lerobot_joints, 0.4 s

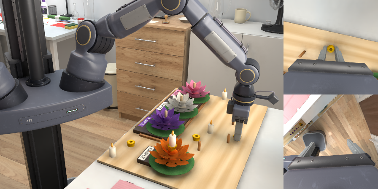R joints 9 8 -10 96 -19 70 -14, 395 -392 283, 0 0 -100, 0 -100 0, 110. L joints 22 53 -27 70 7 49 -2, 485 522 29, -1 0 -100, 63 -77 0, 26. Torso joints 511. Base. Camera 1106 -193 585, -79 44 -42, 49 87 0
{"right_j1.pos": 9.0, "right_j2.pos": 8.2, "right_j3.pos": -10.3, "right_j4.pos": 96.0, "right_j5.pos": -18.6, "right_j6.pos": 70.1, "right_j7.pos": -13.6, "right_grip.pos": 100, "left_j1.pos": 22.3, "left_j2.pos": 52.5, "left_j3.pos": -27.0, "left_j4.pos": 69.7, "left_j5.pos": 6.9, "left_j6.pos": 48.7, "left_j7.pos": -1.8, "left_grip.pos": 24, "t1.pos": 510.6, "forward.pos": 0.0, "left.pos": 0.0, "turn_left.pos": 0.0}

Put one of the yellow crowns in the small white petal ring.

{"right_j1.pos": 9.0, "right_j2.pos": 8.2, "right_j3.pos": -10.3, "right_j4.pos": 96.0, "right_j5.pos": -18.6, "right_j6.pos": 70.1, "right_j7.pos": -13.6, "right_grip.pos": 100, "left_j1.pos": 22.3, "left_j2.pos": 52.6, "left_j3.pos": -27.0, "left_j4.pos": 69.5, "left_j5.pos": 6.8, "left_j6.pos": 48.9, "left_j7.pos": -1.8, "left_grip.pos": 15, "t1.pos": 510.6, "forward.pos": 0.0, "left.pos": 0.0, "turn_left.pos": 0.0}
